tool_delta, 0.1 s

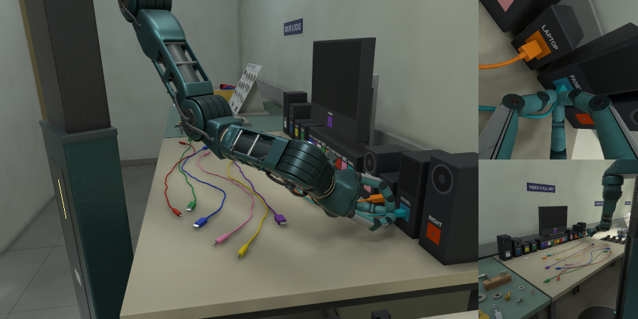R 279 311 620, 90 42 12, 33 -45 -83, 5, tips 0 -11 151, 7 4 149, -12 7 151. Base. Camera 1210, -1 30 95, 100 3 0

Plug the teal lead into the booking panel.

R501499499507489500523t500489501i512507503m492505501 B500500500
